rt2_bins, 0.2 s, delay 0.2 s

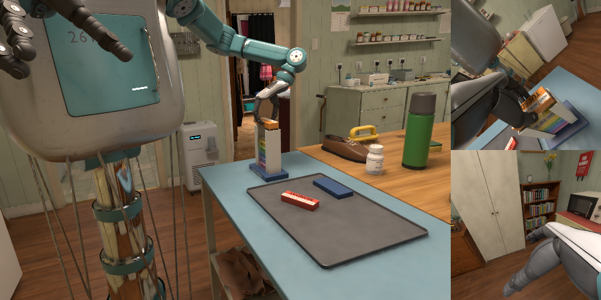R 412 -147 431, 64 29 -71, 42 -91 0, 96, tips 15 -12 123, 21 106 124, 4 106 125. L 87 530 202, -1 -3 -100, 42 91 -3, 31, tips 16 -25 124, 21 -71 125, 4 -71 125. Base. Camera 720 -245 416, -71 64 -30, 68 73 -7

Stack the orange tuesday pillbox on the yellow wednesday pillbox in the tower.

0 128 128 128 128 128 128 0 128 128 128 128 128 128 128 128 128 128 128 111 128 128 126 211 128 128 128 128 128 128 128 128 128 128 128 128
